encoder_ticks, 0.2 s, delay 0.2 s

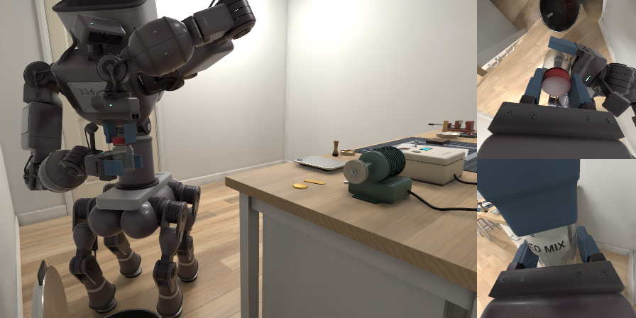R joints 52 4 -42 102 -126 28 -36, 542 251 823, 21 98 1, 98 -21 0, 66. L joints -35 131 62 131 97 -65 -114, 540 236 894, 1 0 -100, -7 -100 0, 44. Torso joints 95. Camera 1245 645 1005, -97 -13 -22, -13 99 -1
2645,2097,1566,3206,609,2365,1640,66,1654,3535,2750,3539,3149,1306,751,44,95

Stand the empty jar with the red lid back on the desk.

2642,2099,1567,3210,608,2367,1640,94,1654,3535,2750,3539,3149,1306,752,34,96
